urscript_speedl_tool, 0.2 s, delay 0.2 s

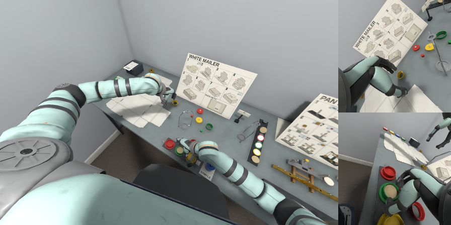R 51 629 195, -25 96 -12, -44 0 90, 29, tips 13 10 91, 13 68 92, 5 36 61. L -6 499 434, 0 100 0, -69 0 -72, 53, tips 13 -6 104, 17 -72 105, 3 -72 105. Base. Head 17 52. Camera 656, -1 82 58, 100 2 0

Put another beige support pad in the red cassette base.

speedl(in_tool([-0.017, -0.032, -0.105, 0.01, -0.05, -0.02]), a=5) # right
rq_move(161) # right
set_thumb([0.000, 0.000, 0.000]) # right
set_index([0.000, 0.000, 0.000]) # right
set_middle([0.000, 0.000, 0.000]) # right
speedl(in_tool([0.000, 0.000, 0.000, 0.00, 0.00, 0.00]), a=5) # left
rq_move(87) # left
set_thumb([0.000, 0.000, 0.000]) # left
set_index([0.000, 0.000, 0.000]) # left
set_middle([0.000, 0.000, 0.000]) # left
set_base([0.000, 0.000, 0.00])
set_head([0.00, 0.00])
